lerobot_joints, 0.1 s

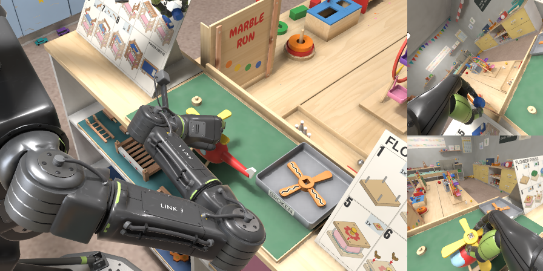R joints 58 27 -88 126 6 -95 140, 441 -6 129, 39 51 -76, 81 -58 2, 20, tips 17 22 124, 16 68 125, 7 45 63, -10 43 56, -22 42 51. L joints 109 73 -106 124 54 -49 44, 507 265 274, 34 4 -94, -89 33 -31, 13, tips 15 -27 124, 15 -65 126, 6 -45 63, -10 -43 56, -22 -41 51. Torso joints 400. Base. Camera 17 -716 994, 34 59 -73, 87 -50 0
{"right_j1.pos": 58.5, "right_j2.pos": 27.5, "right_j3.pos": -88.0, "right_j4.pos": 126.1, "right_j5.pos": 6.0, "right_j6.pos": -95.4, "right_j7.pos": 140.1, "right_grip.pos": 21, "right_thumb_x.pos": 16.6, "right_thumb_y.pos": 21.9, "right_thumb_z.pos": 124.4, "right_index_x.pos": 15.8, "right_index_y.pos": 68.2, "right_index_z.pos": 125.5, "right_middle_x.pos": 6.6, "right_middle_y.pos": 45.1, "right_middle_z.pos": 62.8, "right_ring_x.pos": -9.9, "right_ring_y.pos": 42.9, "right_ring_z.pos": 55.9, "right_little_x.pos": -21.9, "right_little_y.pos": 41.5, "right_little_z.pos": 50.8, "left_j1.pos": 109.2, "left_j2.pos": 73.0, "left_j3.pos": -105.5, "left_j4.pos": 123.5, "left_j5.pos": 54.2, "left_j6.pos": -48.8, "left_j7.pos": 44.2, "left_grip.pos": 13, "left_thumb_x.pos": 14.5, "left_thumb_y.pos": -27.4, "left_thumb_z.pos": 124.5, "left_index_x.pos": 14.9, "left_index_y.pos": -65.2, "left_index_z.pos": 125.7, "left_middle_x.pos": 6.5, "left_middle_y.pos": -44.7, "left_middle_z.pos": 62.9, "left_ring_x.pos": -10.4, "left_ring_y.pos": -43.3, "left_ring_z.pos": 55.9, "left_little_x.pos": -22.0, "left_little_y.pos": -41.4, "left_little_z.pos": 50.9, "t1.pos": 399.8, "forward.pos": 0.0, "left.pos": 0.0, "turn_left.pos": 0.0}

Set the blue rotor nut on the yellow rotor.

{"right_j1.pos": 58.4, "right_j2.pos": 27.4, "right_j3.pos": -88.0, "right_j4.pos": 126.1, "right_j5.pos": 6.0, "right_j6.pos": -95.4, "right_j7.pos": 140.1, "right_grip.pos": 24, "right_thumb_x.pos": 16.6, "right_thumb_y.pos": 18.8, "right_thumb_z.pos": 124.4, "right_index_x.pos": 16.6, "right_index_y.pos": 71.4, "right_index_z.pos": 125.5, "right_middle_x.pos": 6.7, "right_middle_y.pos": 44.8, "right_middle_z.pos": 63.0, "right_ring_x.pos": -10.0, "right_ring_y.pos": 43.1, "right_ring_z.pos": 55.9, "right_little_x.pos": -21.7, "right_little_y.pos": 40.2, "right_little_z.pos": 50.8, "left_j1.pos": 109.2, "left_j2.pos": 73.0, "left_j3.pos": -105.5, "left_j4.pos": 123.5, "left_j5.pos": 54.2, "left_j6.pos": -48.8, "left_j7.pos": 44.2, "left_grip.pos": 0, "left_thumb_x.pos": 15.1, "left_thumb_y.pos": -36.4, "left_thumb_z.pos": 122.5, "left_index_x.pos": 16.0, "left_index_y.pos": -55.1, "left_index_z.pos": 122.6, "left_middle_x.pos": 6.4, "left_middle_y.pos": -44.6, "left_middle_z.pos": 63.1, "left_ring_x.pos": -10.8, "left_ring_y.pos": -42.8, "left_ring_z.pos": 55.3, "left_little_x.pos": -21.5, "left_little_y.pos": -41.3, "left_little_z.pos": 51.2, "t1.pos": 399.8, "forward.pos": 0.0, "left.pos": 0.0, "turn_left.pos": 0.0}
